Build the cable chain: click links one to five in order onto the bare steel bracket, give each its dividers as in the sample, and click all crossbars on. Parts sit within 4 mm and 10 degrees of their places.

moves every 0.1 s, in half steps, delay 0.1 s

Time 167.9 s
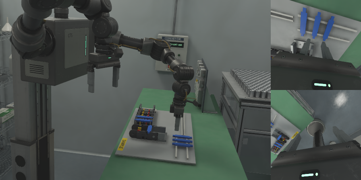C515 R474572518501600500437500423110e435489471 L563648620499600500486500401038e536553671

L535536449
L519542474
L507536493
L500522504
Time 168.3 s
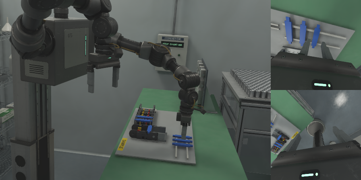C515 R474572517501600500437500423110e435489471 L569655610499600500485500401038e534557652

L500508504
hold
hold
L498518499
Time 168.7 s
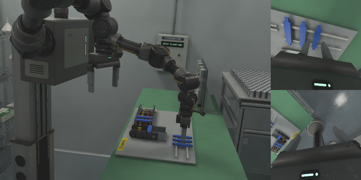C515 R474572518501600500437500423110e435489471 L569657611500600500485500401038e534559652

L498536499
L500544500
L503534499
L500520500
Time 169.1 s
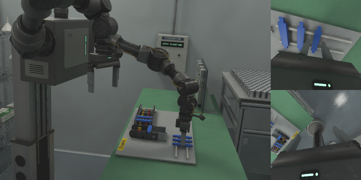C515 R474572518501600500437500423110e435489471 L569663610500600500485500401038e532563649

hold
L500500500
hold
L499500502500500500462
hold
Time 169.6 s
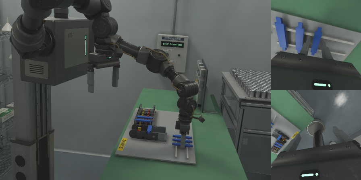C515 R474572518501600500437500423110e435489471 L569665610500600500485500401038e531565648

hold
hold
L500496500
L500478500
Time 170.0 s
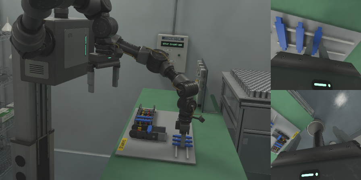C515 R474572518501600500437500423110e435489471 L569665611500600500485500401021e531565648

L500456500
L499430506
L489420517
L474432552501498503500e519448583
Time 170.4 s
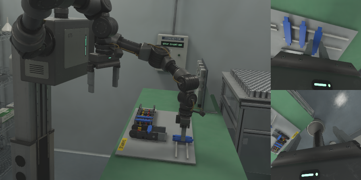C515 R474572518501600500437500423110e435489471 L568655611501600500485500401021e534559652

L455458587
L442480612
L438494617500500504500
L439500620500500507500
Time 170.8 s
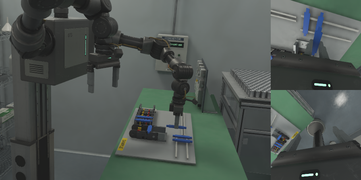C515 R474572518501600500437500423110e435489471 L559647628500600500486500401021e536552674

L438502617
L438502614501498506500
L437500616
L439500615501500506500
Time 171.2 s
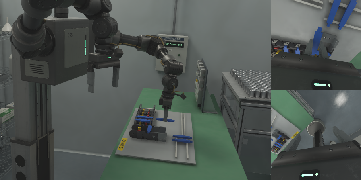C515 R474572518501600500437500423110e435489471 L547647652497600500486500401021e531551699

L439500615501500506500e445488603
L441502614e441482598
L441502614500500504500
L442502608
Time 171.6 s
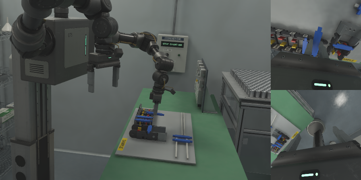C515 R474572518501600500437500423110e435489471 L535647676494600501487500401021e520548721

L444502604501498503500
L452516588501498503500
L466526566
L480532539
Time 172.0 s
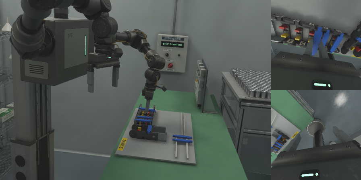C515 R474572518501600500437500423110e435489471 L525649696492600501487499401021e505547738

L494530517502500501500
L498520503
hold
hold
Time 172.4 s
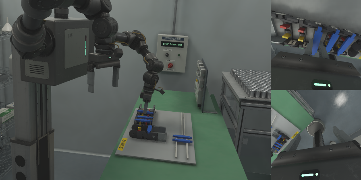C515 R474572518501600500437500423110e435489471 L523654700491600501487500401021e503548740

L500498500
hold
hold
hold
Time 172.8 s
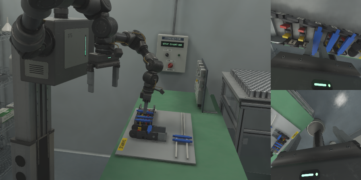C515 R474572518501600500437500423110e435489471 L523654700491600501487500401021e503548740

L501506498
L501512498
L503514499
L504508500
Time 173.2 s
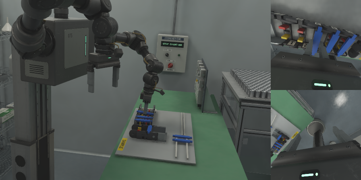C515 R474572518501600500437500423110e435489471 L524656699491600501487500401021e503549739

L503506499500500496500
L501506498498500492500
L500510500499500487500
L499512502499500487500
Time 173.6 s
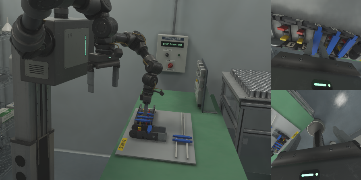C515 R474572518501600500437500423110e435489471 L524657699495600500487500401021e503550739

L500514500499500490500
L500518500
hold
L500516500
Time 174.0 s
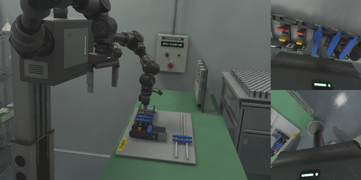C515 R473572517501600500437501423110e435489471 L524658699501600500487500401021e501550741

L500510500
L500504500
L500498500
L500496500
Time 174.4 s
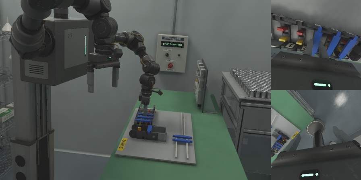C515 R474572518501600500437500423110e435489471 L524658699500600500487500401021e501550741

L500494500
hold
hold
L498500499
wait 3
L498498499500500500517
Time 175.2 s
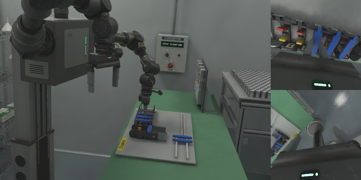C515 R474572518501600500437500423110e435489471 L524658699500600500487500401021e501550741

hold
hold
L500500500
L500492500
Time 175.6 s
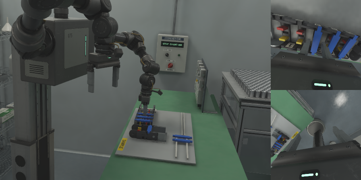C515 R474572518501600500437500423110e435489471 L524658699501600500487500401038e500550741

L502472501
L508454491
L522452464
L537462438
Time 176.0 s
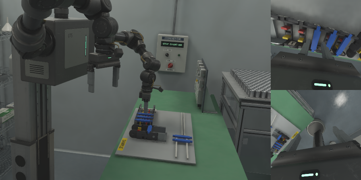C515 R474572518501600500437500423110e435489471 L525651698501600500487500401038e499548742

L554478414
L563492400
L567498396
L565500397499502502500e576504406
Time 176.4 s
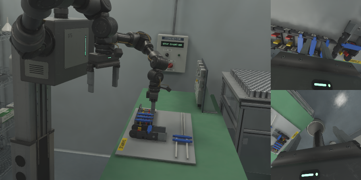C515 R474572518501600500437500423110e435489471 L536647680500600500487500401038e512549731

L566500395e572502396
L564498394e563504396
L565498392e554512392
L566500395501502498500e547512388
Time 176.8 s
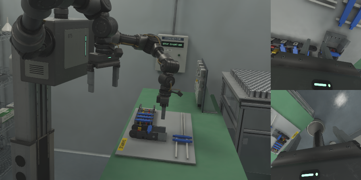C515 R474572518501600500437500423110e434489471 L549647659500600500487500401038e526550711

L565500397e540506388
L565500397
L563502400
L556510410
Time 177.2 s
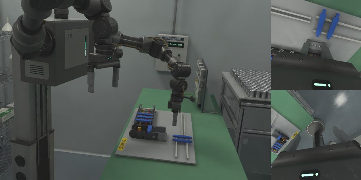C515 R474572518501600500437500423110e434489471 L562648637500600500486500401038e534552687

L543526428
L531538451
L517540477
L506534494
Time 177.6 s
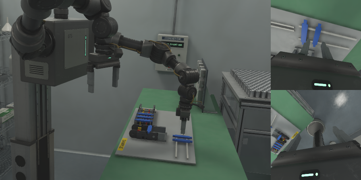C515 R474572517501600500437500423110e434489471 L570653623500600500486500401038e536556666

hold
L499506502
hold
hold
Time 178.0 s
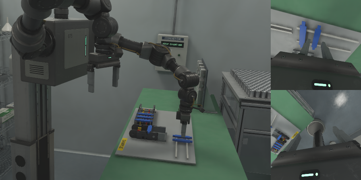C515 R474572518501600500437500423110e434489471 L571656624500600500486500401038e535559664

L500510500
L500522500
L499532502
L499534502
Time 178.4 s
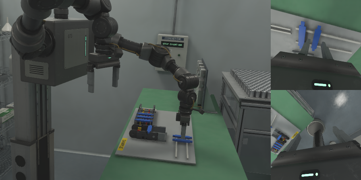C515 R474572518501600500437500423110e434489471 L570659623500600500486500401038e535560663

L500528500
L500522500
L500510500
hold
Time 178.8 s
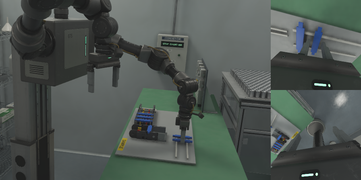C515 R474572518501600500437500423110e434489471 L571665623500600500486500401038e534564661

hold
hold
L500500500500500500462
hold
hold
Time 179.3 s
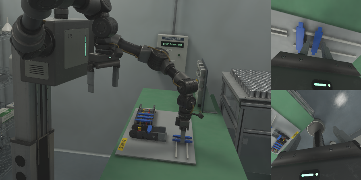C515 R474572518501600500437500423110e434489471 L571665624500600500486500401038e533564661

hold
hold
hold
L500488500
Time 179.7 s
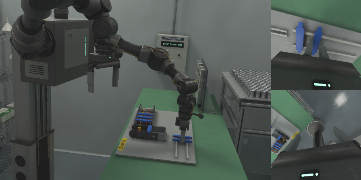C515 R474572518501600500437500423110e434489471 L570665624500600500486500401021e533564661

L500468500
L499442502
L495420508
L483422534501500503500
